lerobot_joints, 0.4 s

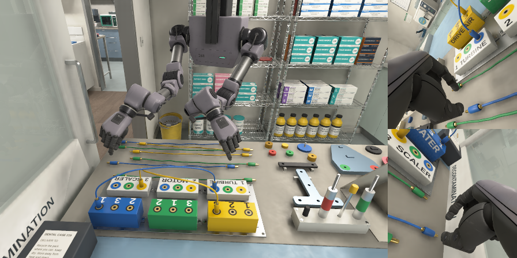R joints 53 -17 41 -36 -52 8, 769 -135 68, 19 -32 -93, 98 13 15, 11, tips 15 28 124, 22 64 126, 5 44 74, -11 40 66, -27 38 60. L joints 35 -15 72 -57 -82 33, 620 269 68, -8 37 -93, -78 -60 -17, 11, tips 15 -28 124, 22 -64 125, 5 -44 74, -11 -40 66, -27 -38 60. Torso joints 543. Base. Camera 1279 418 537, -80 -35 -48, -41 91 1
{"right_j1.pos": 53.1, "right_j2.pos": -17.3, "right_j3.pos": 41.2, "right_j4.pos": -36.0, "right_j5.pos": -52.0, "right_j6.pos": 8.2, "right_grip.pos": 11, "right_thumb_x.pos": 15.1, "right_thumb_y.pos": 28.3, "right_thumb_z.pos": 124.2, "right_index_x.pos": 22.0, "right_index_y.pos": 64.4, "right_index_z.pos": 125.7, "right_middle_x.pos": 5.0, "right_middle_y.pos": 43.8, "right_middle_z.pos": 74.3, "right_ring_x.pos": -11.3, "right_ring_y.pos": 39.9, "right_ring_z.pos": 65.7, "right_little_x.pos": -27.1, "right_little_y.pos": 37.8, "right_little_z.pos": 59.5, "left_j1.pos": 34.7, "left_j2.pos": -15.5, "left_j3.pos": 72.4, "left_j4.pos": -57.2, "left_j5.pos": -82.1, "left_j6.pos": 33.2, "left_grip.pos": 11, "left_thumb_x.pos": 15.2, "left_thumb_y.pos": -28.1, "left_thumb_z.pos": 124.2, "left_index_x.pos": 22.0, "left_index_y.pos": -64.3, "left_index_z.pos": 125.5, "left_middle_x.pos": 5.0, "left_middle_y.pos": -43.5, "left_middle_z.pos": 74.0, "left_ring_x.pos": -11.3, "left_ring_y.pos": -39.9, "left_ring_z.pos": 65.7, "left_little_x.pos": -27.1, "left_little_y.pos": -38.0, "left_little_z.pos": 59.5, "t1.pos": 543.0, "forward.pos": 0.0, "left.pos": 0.0, "turn_left.pos": 0.0}

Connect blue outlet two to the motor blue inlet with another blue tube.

{"right_j1.pos": 52.0, "right_j2.pos": -17.4, "right_j3.pos": 38.2, "right_j4.pos": -39.9, "right_j5.pos": -47.6, "right_j6.pos": 9.3, "right_grip.pos": 11, "right_thumb_x.pos": 15.0, "right_thumb_y.pos": 28.4, "right_thumb_z.pos": 124.2, "right_index_x.pos": 22.1, "right_index_y.pos": 64.3, "right_index_z.pos": 125.8, "right_middle_x.pos": 5.0, "right_middle_y.pos": 43.8, "right_middle_z.pos": 74.4, "right_ring_x.pos": -11.6, "right_ring_y.pos": 39.3, "right_ring_z.pos": 65.2, "right_little_x.pos": -27.4, "right_little_y.pos": 37.8, "right_little_z.pos": 58.9, "left_j1.pos": 31.3, "left_j2.pos": -15.4, "left_j3.pos": 73.8, "left_j4.pos": -58.2, "left_j5.pos": -79.1, "left_j6.pos": 29.8, "left_grip.pos": 11, "left_thumb_x.pos": 15.2, "left_thumb_y.pos": -28.0, "left_thumb_z.pos": 124.2, "left_index_x.pos": 21.6, "left_index_y.pos": -64.5, "left_index_z.pos": 125.9, "left_middle_x.pos": 5.0, "left_middle_y.pos": -43.5, "left_middle_z.pos": 73.7, "left_ring_x.pos": -11.5, "left_ring_y.pos": -40.3, "left_ring_z.pos": 65.5, "left_little_x.pos": -26.7, "left_little_y.pos": -38.0, "left_little_z.pos": 58.9, "t1.pos": 543.0, "forward.pos": -0.1, "left.pos": 0.1, "turn_left.pos": 0.0}
